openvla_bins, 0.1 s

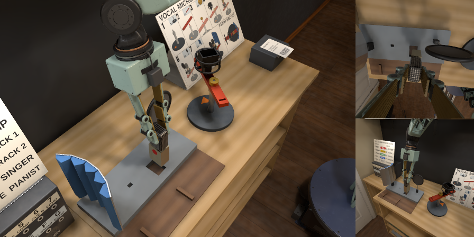R -54 32 901, 18 77 62, 66 -56 50, 33. Base. Camera 1711, 0 -66 -75

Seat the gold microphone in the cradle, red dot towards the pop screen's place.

141 116 123 131 137 140 0 128 128 128
